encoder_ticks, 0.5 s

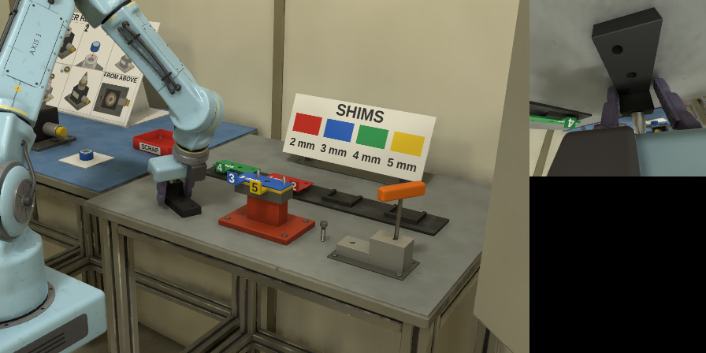R joints -29 39 -53 127 53 62 23, 471 -26 20, 13 29 -95, -92 40 0, 46. Torso joints 473. Base. Camera -461 -858 522, 77 53 -35, 57 -82 2
1722,2489,1442,3492,2651,2750,2305,46,473,0,0,2048

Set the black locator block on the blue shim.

1722,2489,1442,3492,2650,2751,2305,30,473,0,0,2048
